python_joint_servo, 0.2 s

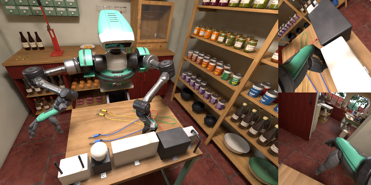R joints 81 78 -73 124 -141 109 -52, 476 -415 106, 32 -14 -94, 5 -98 17, 96, tips 15 -12 123, 21 106 124, 4 106 125, -13 107 122, -28 104 102. L joints 111 15 -110 70 -83 93 -32, 580 68 49, 4 -33 -94, 9 -94 33, 5, tips 14 -35 125, 24 -56 126, 7 -55 126, -10 -43 56, -22 -42 51. Torso joints 205. Base. Camera 980 -132 658, -77 28 -58, 30 95 5
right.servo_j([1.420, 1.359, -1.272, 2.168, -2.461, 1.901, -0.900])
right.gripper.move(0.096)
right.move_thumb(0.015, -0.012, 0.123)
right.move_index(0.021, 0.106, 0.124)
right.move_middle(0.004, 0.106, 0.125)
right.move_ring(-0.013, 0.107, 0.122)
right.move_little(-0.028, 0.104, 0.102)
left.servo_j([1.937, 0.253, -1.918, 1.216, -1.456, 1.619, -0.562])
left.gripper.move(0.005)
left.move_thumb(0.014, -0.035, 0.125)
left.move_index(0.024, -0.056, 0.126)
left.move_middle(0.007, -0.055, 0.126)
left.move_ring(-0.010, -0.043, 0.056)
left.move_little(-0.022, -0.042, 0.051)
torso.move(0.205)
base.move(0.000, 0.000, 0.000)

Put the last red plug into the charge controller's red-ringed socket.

right.servo_j([1.420, 1.356, -1.272, 2.163, -2.462, 1.899, -0.902])
left.servo_j([1.929, 0.234, -1.918, 1.169, -1.461, 1.615, -0.587])
left.gripper.move(0.000)
left.move_thumb(0.018, -0.064, 0.112)
left.move_index(0.021, -0.040, 0.120)
left.move_middle(0.005, -0.040, 0.118)
left.move_ring(-0.011, -0.043, 0.056)
